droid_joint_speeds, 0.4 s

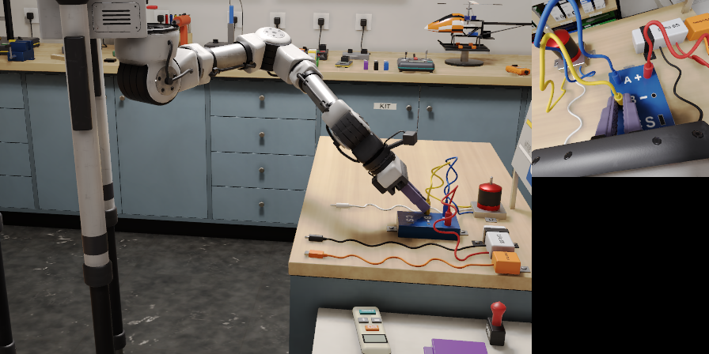R joints -41 96 110 117 -37 -53 -83, 802 -157 51, 68 -22 -70, -30 -95 0, 10. Torso joints 669. Camera 235 -1492 582, 16 94 -32, 99 -17 1

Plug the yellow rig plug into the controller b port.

[-0.02, 0.04, -0.04, 0.03, -0.05, -0.02, 0.02, 1.00, -0.001]
